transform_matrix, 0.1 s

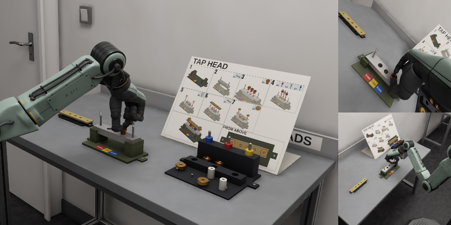R 591 -42 72, 0 0 -100, 93 36 0, 7, tips 22 37 129, 24 72 131, 8 54 76, -13 52 68. Camera -70 -858 453, 69 66 -29, 71 -71 6
matrix: -0.362 0.932 0.003 0.591 0.932 0.362 0.001 -0.042 -0.001 0.003 -1.000 0.072; gripper: 0.007; thumb: 0.022 0.037 0.129; index: 0.024 0.072 0.131; middle: 0.008 0.054 0.076; ring: -0.013 0.052 0.068

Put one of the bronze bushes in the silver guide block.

matrix: -0.362 0.932 0.004 0.591 0.932 0.362 0.000 -0.042 -0.001 0.004 -1.000 0.067; gripper: 0.000; thumb: 0.023 0.047 0.125; index: 0.025 0.061 0.126
